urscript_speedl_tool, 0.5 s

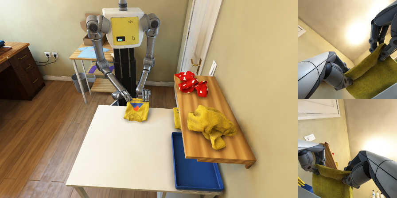R -122 847 960, 61 8 -79, 5 -100 -7, 2, tips 16 37 135, 25 55 136, 7 56 138, -11 53 132. L -4 847 952, 2 9 -100, 0 100 9, 3, tips 16 -36 135, 25 -55 136, 5 -56 137, -11 -53 132. Base. Camera 1697, 2 65 76, 100 -4 0

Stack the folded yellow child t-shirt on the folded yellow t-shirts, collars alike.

speedl(in_tool([-0.007, 0.047, 0.007, 0.00, 0.00, 0.00]), a=5) # right
rq_move(255) # right
set_thumb([0.000, 0.000, 0.000]) # right
set_index([0.000, 0.000, 0.000]) # right
set_middle([0.000, 0.000, 0.000]) # right
set_ring([0.000, 0.000, 0.000]) # right
speedl(in_tool([0.001, -0.046, 0.007, 0.00, 0.00, 0.00]), a=5) # left
rq_move(255) # left
set_thumb([0.000, 0.000, 0.000]) # left
set_index([0.000, 0.000, 0.000]) # left
set_middle([0.000, 0.000, 0.000]) # left
set_ring([0.000, 0.000, 0.000]) # left
set_base([0.000, 0.000, 0.000])
